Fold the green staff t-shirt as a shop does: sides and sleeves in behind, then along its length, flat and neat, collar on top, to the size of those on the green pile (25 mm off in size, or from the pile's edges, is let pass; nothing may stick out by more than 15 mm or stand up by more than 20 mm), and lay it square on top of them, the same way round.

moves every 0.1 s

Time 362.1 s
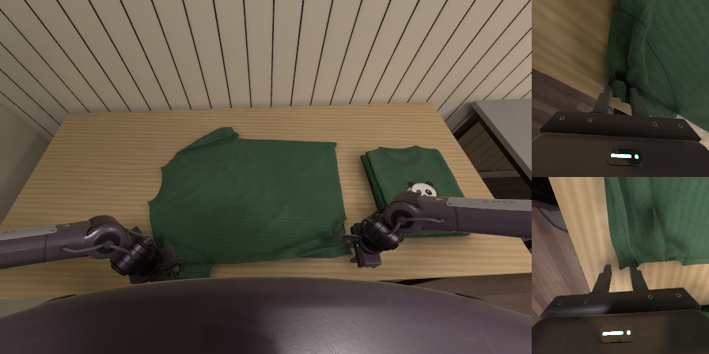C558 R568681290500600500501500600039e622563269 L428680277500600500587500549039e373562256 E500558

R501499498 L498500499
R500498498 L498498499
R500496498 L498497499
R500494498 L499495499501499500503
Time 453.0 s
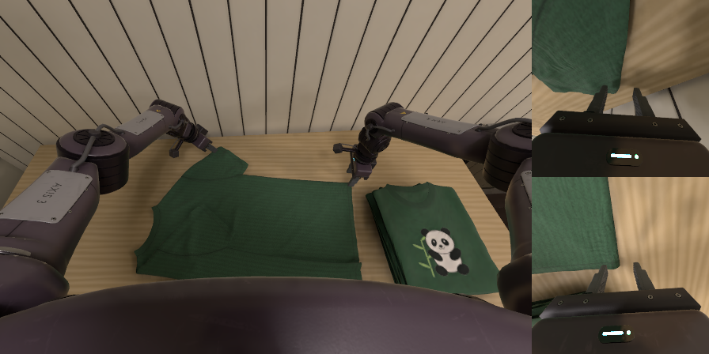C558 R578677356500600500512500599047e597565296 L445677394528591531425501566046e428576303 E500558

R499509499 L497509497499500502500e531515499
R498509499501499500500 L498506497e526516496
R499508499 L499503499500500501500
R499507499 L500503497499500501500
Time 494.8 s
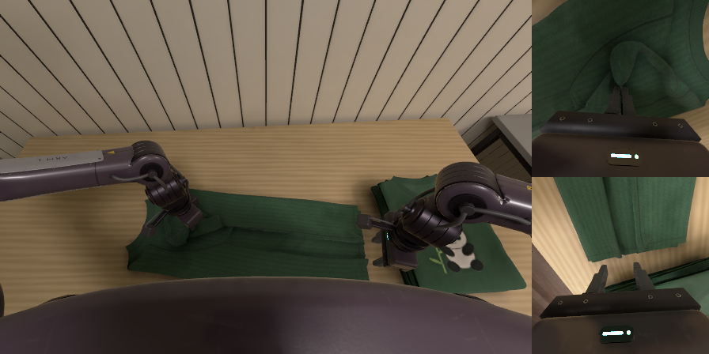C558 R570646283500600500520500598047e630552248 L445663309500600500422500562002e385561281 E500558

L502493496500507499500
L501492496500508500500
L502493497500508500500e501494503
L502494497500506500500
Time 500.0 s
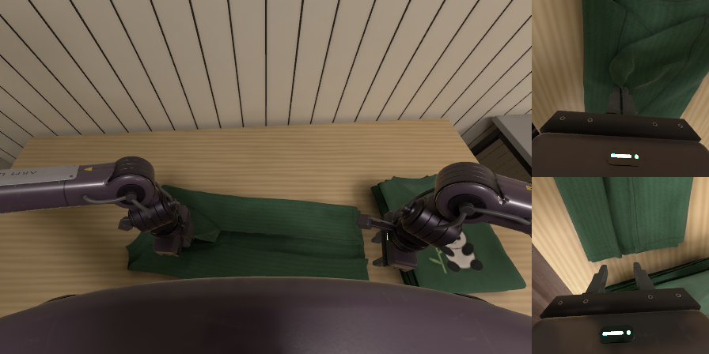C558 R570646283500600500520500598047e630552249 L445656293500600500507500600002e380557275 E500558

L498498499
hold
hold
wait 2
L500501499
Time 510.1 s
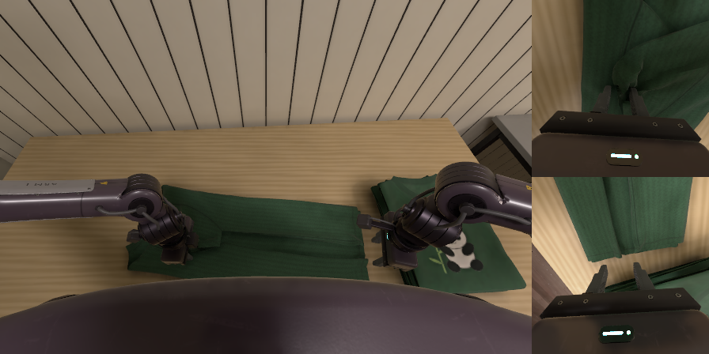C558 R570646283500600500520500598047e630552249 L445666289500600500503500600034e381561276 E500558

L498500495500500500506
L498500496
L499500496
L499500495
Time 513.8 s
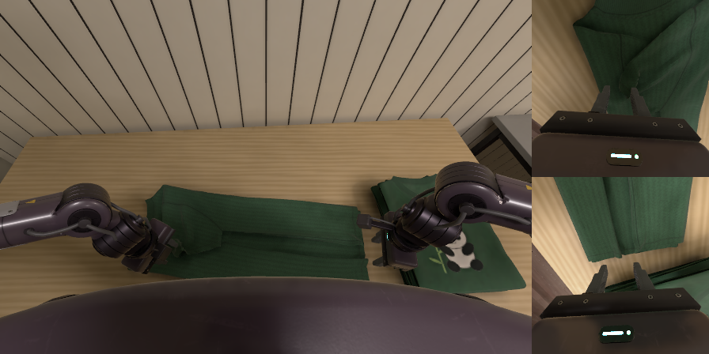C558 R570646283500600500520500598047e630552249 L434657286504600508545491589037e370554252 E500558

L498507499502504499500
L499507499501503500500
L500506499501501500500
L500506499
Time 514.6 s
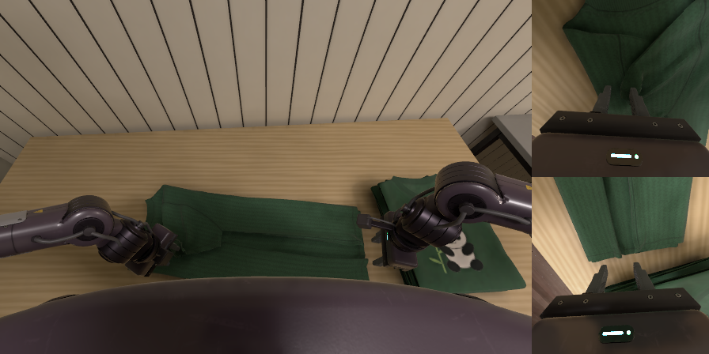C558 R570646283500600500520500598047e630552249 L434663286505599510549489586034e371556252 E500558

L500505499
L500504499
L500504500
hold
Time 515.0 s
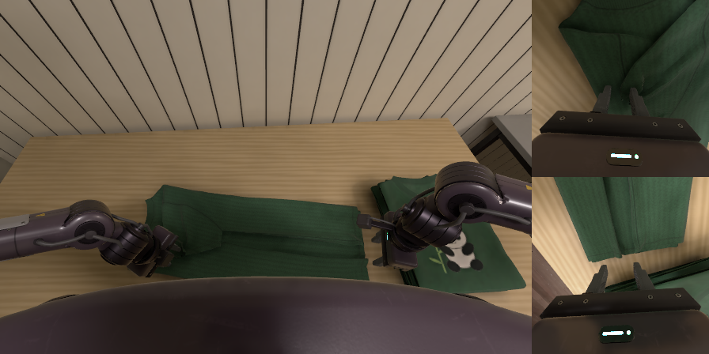C558 R570646283500600500520500598047e630552249 L434666286506599511550488586034e371556252 E500558

L500501499
hold
L500500499
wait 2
L500500499
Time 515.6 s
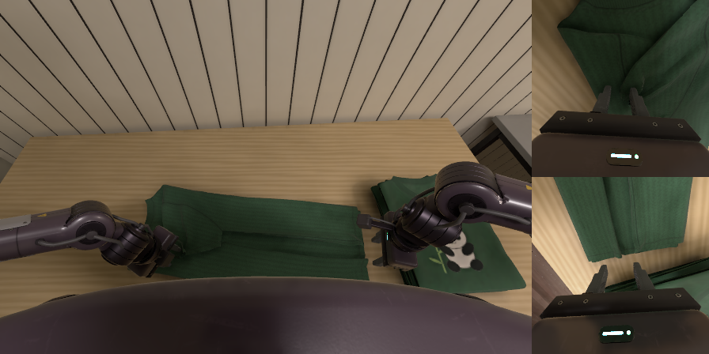C558 R570646283500600500520500598047e630552249 L434666286506599510550488586034e371556252 E500558

L500501499
hold
L500501499
L500501499500500500495
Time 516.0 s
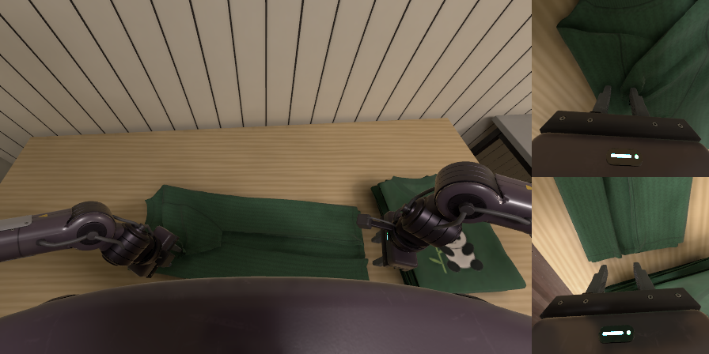C558 R570646283500600500520500598047e630552249 L434667286506599510550488586034e371556252 E500558

hold
hold
hold
hold
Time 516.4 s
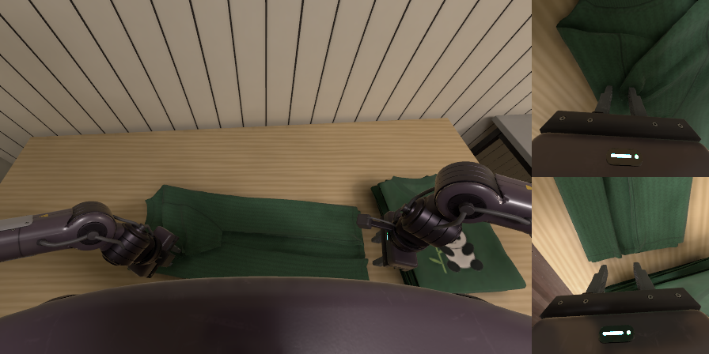C558 R570646283500600500520500598047e630552249 L434667286506599510550488586029e371556253 E500558

hold
L500499500501500500496
hold
L501500500500500500497
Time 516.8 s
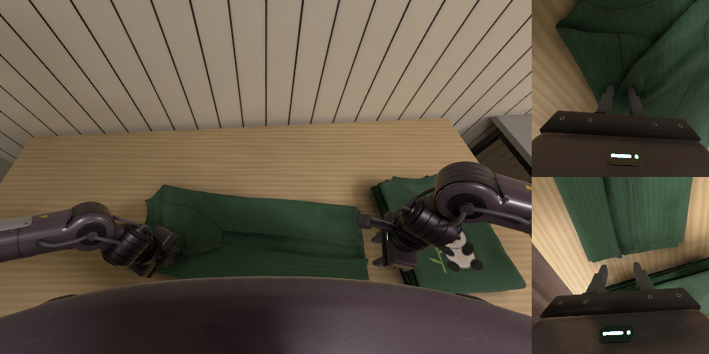C558 R570646283500600500520500598047e630552249 L434667286506599511550487586022e371556252 E500558

L501500501
L501499502500500500496
L501499501
L501500501500500500495
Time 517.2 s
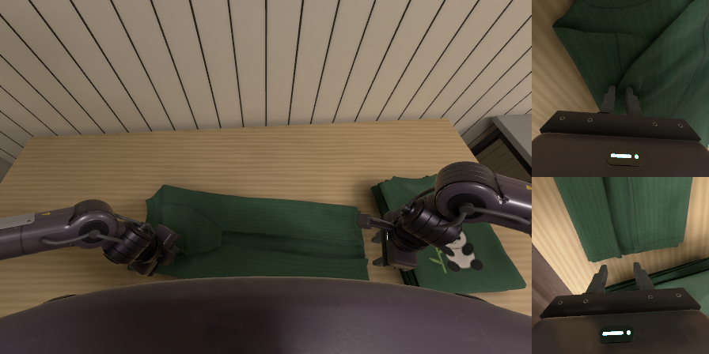C558 R570646283500600500520500598047e630552249 L434667287506599511550488586013e371557253 E500558

L501500501e502499507
L501499501500500500497
L501499501
L502499501500500500497
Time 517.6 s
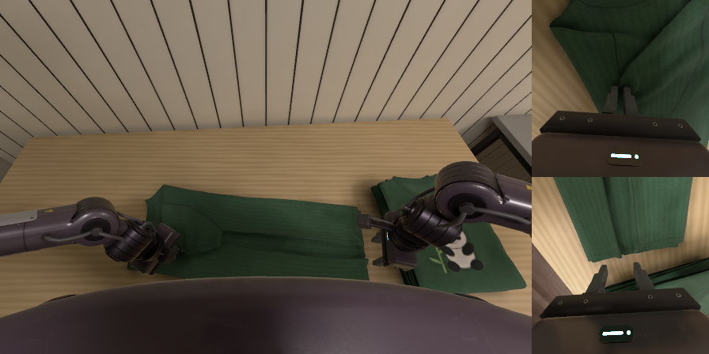C558 R570646283500600500520500598047e630552249 L435667288506599511550488586004e371556255 E500558

L501500501
L501500501500500500495
L501500501
L501499501
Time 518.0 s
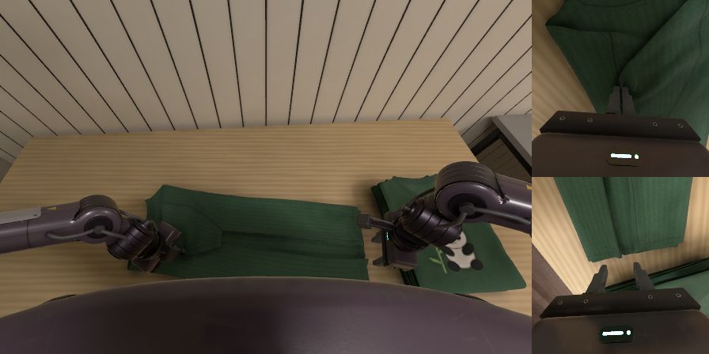C558 R570646283500600500520500598047e630552249 L435667289506599510550488586003e372556257 E500558

hold
L500500500
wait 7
L500499499
L499498499500501501500
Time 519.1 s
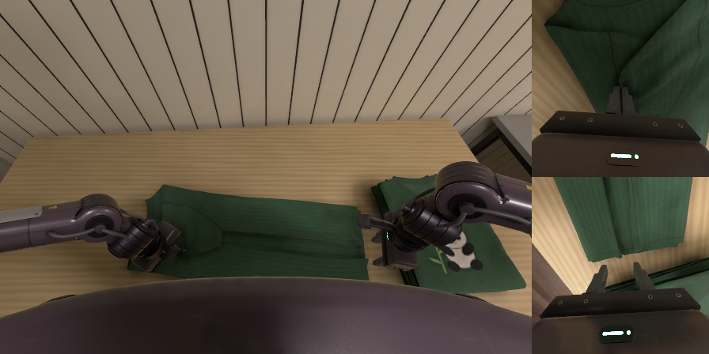C558 R570646283500600500520500598047e630552249 L435666289506599510550488586003e372556257 E500558

L498496499500503501500
L497495498499504501500
L496494497499505501500
L496494497499505502500
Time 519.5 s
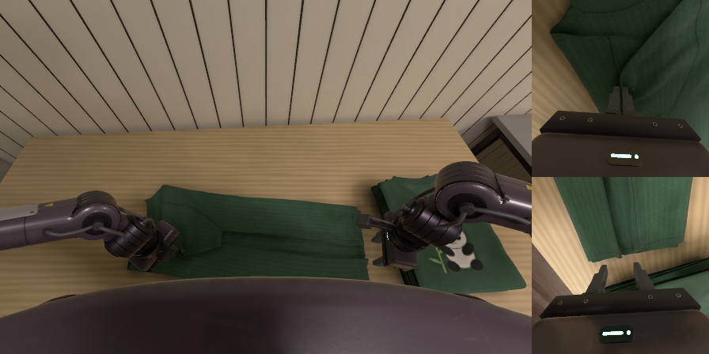C558 R570646283500600500520500598047e630552249 L434665288505599509555490583003e371556256 E500558

L496494497498505502500
L497493498498506502500
L497494498499505501500
L497495497499504501500
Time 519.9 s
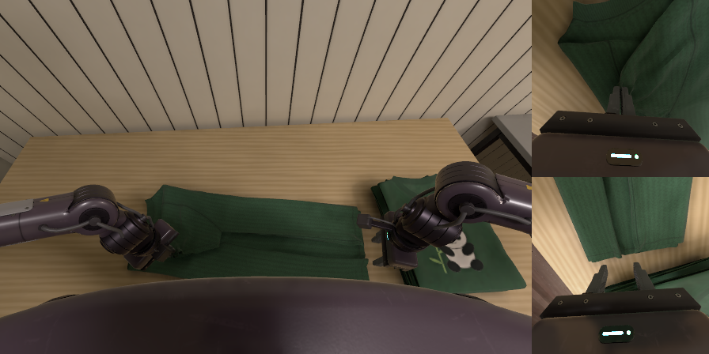C558 R570646283500600500520500598047e630552249 L433662288503600506561493579003e371555256 E500558

L497496497499503501500
L498497498499502501500
hold
L500499499500501500500
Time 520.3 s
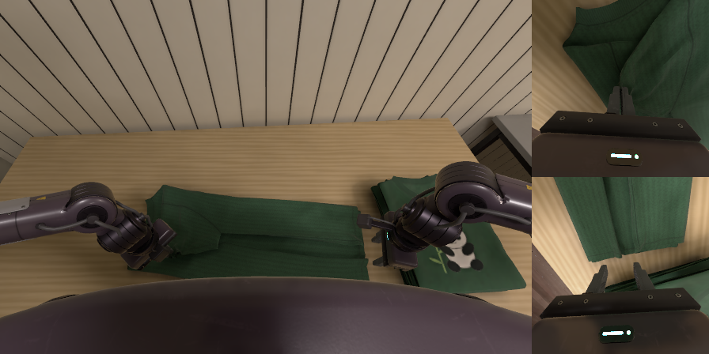C558 R570646283500600500520500598047e630552249 L432661287502600505563495577003e371555256 E500558

hold
L500500499
hold
L500500499500501500500
L499501499500502500500
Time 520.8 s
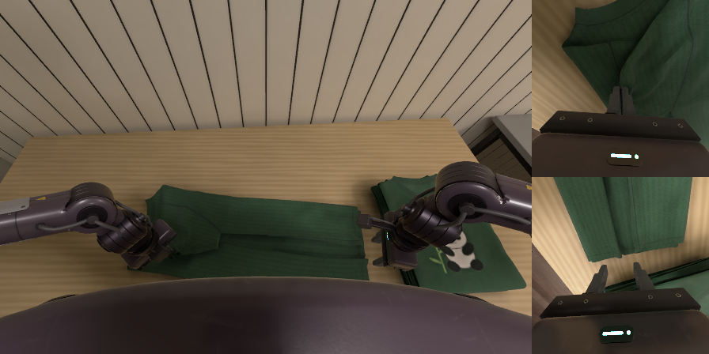C558 R570646283500600500520500598047e630552249 L432661287502600505564495576003e371555255 E500558

L499502498500503500500
L499502497499504501500
L499503497499506501500
L499504497499507501500
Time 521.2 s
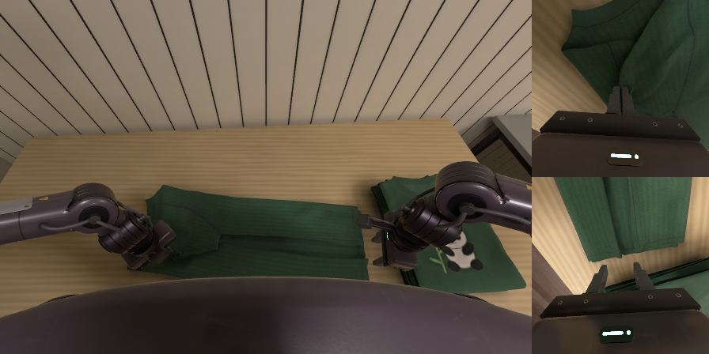C558 R570646283500600500520500598047e630552249 L431662287502600504569496572003e372555256 E500558

L498504496499507501500
L498504496499507501500
L499504496499507501500
L499504497499507501500
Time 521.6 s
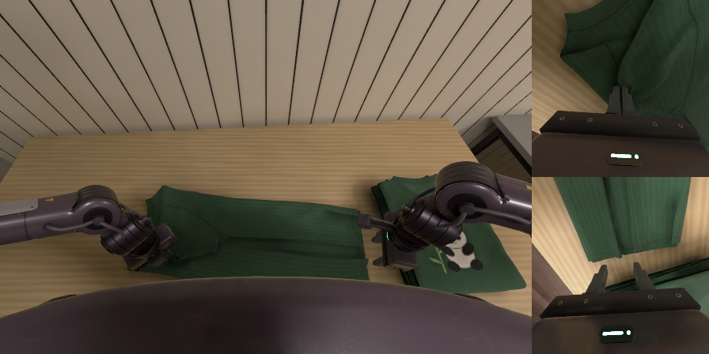C558 R570646283500600500520500598047e630552249 L431664285501600502576498564003e372556258 E500558

L499504497499506500500
L499503498499505500500
L499502498499504500500
L499501498
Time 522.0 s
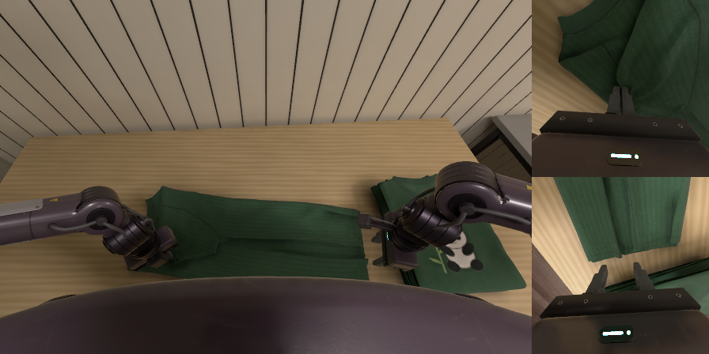C558 R570646283500600500520500598047e630552249 L430666285500600500581500558003e372556259 E500558

L499500498500501500500
hold
hold
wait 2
L500500500500500500510
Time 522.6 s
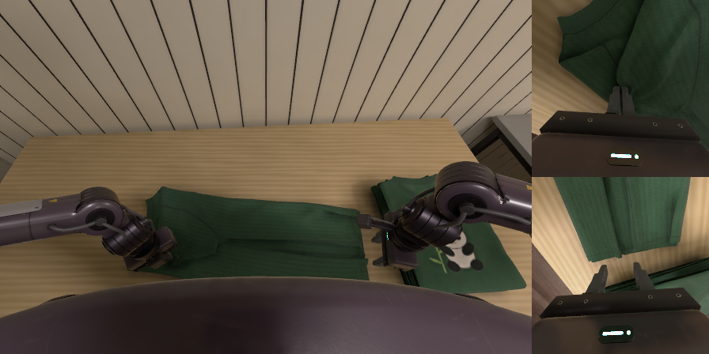C558 R570646283500600500520500598047e630552249 L430666284500600500582500558003e372556258 E500558

L500500499500500500507
hold
hold
hold
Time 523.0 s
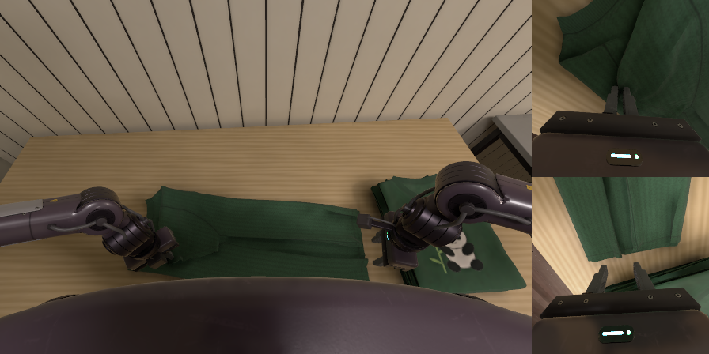C558 R570646283500600500520500598047e630552249 L430666284501600500582500558009e372556258 E500558

hold
L500499499500500500507
L499499499
L498499498500500501513
L497500498
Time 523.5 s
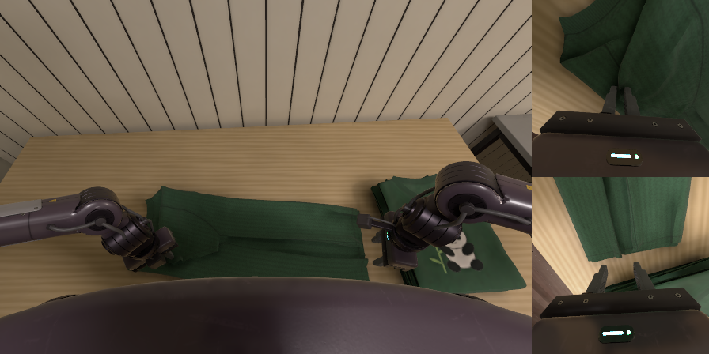C558 R570646283500600500520500598047e630552249 L430666284500600500582500558020e372556258 E500558

L497500497500500500508
L497499497
L497499496500500500506
L496500497
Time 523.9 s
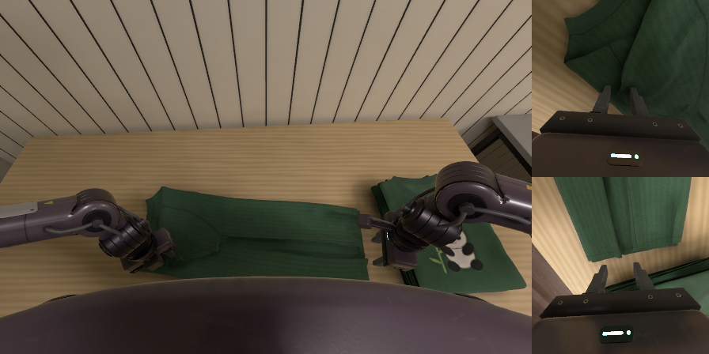C558 R570646283500600500520500598047e630552249 L428666283500600500582500558034e372556256 E500558

L496500497
L496499496
L496498495500500500504
L495498495
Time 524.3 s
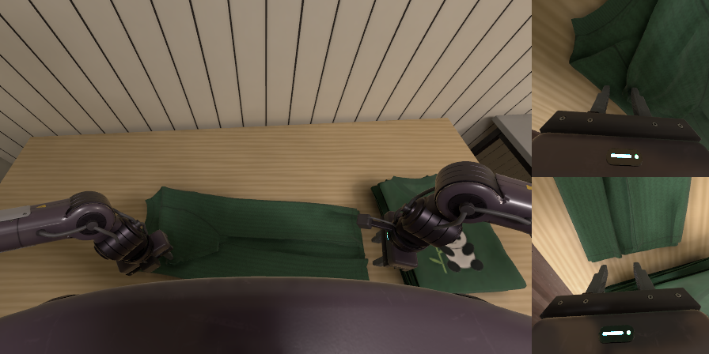C558 R570646283500600500520500598047e630552249 L427666282500600500582500558038e371555253 E500558

L494497496
L495496497
L497496497
L499495499501501500500
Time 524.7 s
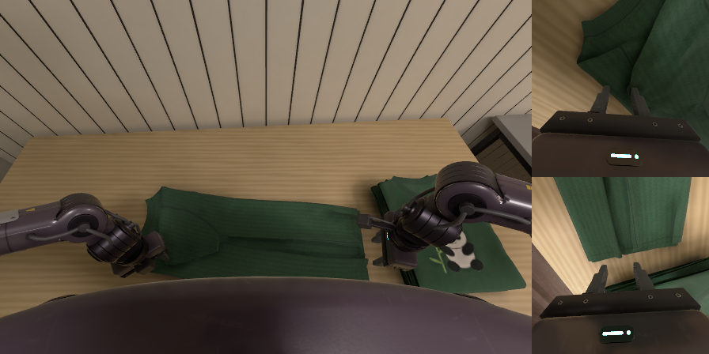C558 R570646283500600500520500598047e630552249 L425664281500600500582501558038e370554250 E500558

L500493501501501500503
L500491502500502500500
L500489503500503500504
L500488504500503500500
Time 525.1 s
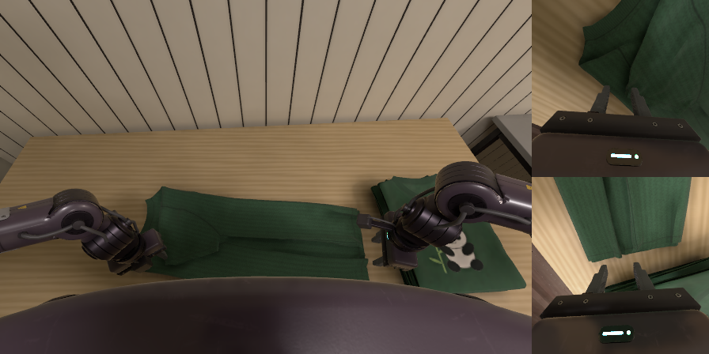C558 R570646283500600500520500598047e630552249 L425661282500600500583500555038e370553248 E500558

L500487505500503500500
L500486506500504500500
L500486506500504500500
L500485507500504500500
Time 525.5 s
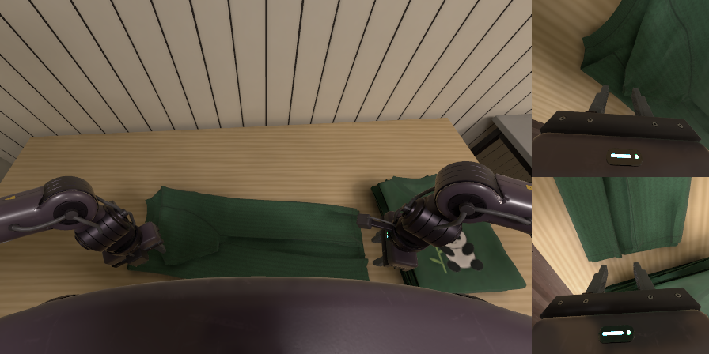C558 R570646283500600500520500598047e630552249 L425655285500600500586500551042e369552247 E500558

L500486506500504500500
L500487506500504500503
L500488505500504500500
L500489505500503500500
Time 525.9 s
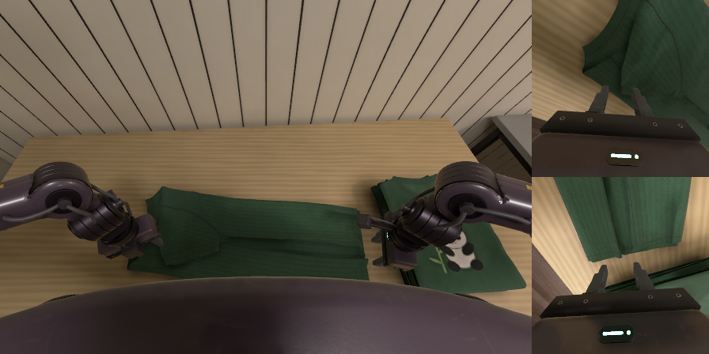C558 R570646283500600500520500598047e630552249 L425649288500600500589500545042e369552247 E500558

L500491504500502501500
L500493502500502500500
L500496501
L500498500
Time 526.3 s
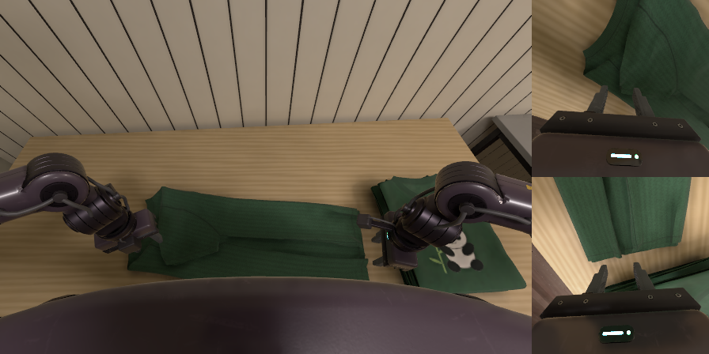C558 R570646283500600500520500598047e630552249 L424646289500600500590500543045e369551247 E500558

hold
hold
L500499499
R500495499e500493502 L500495499e501492504
R500486499e500484502 L500487499e501484504
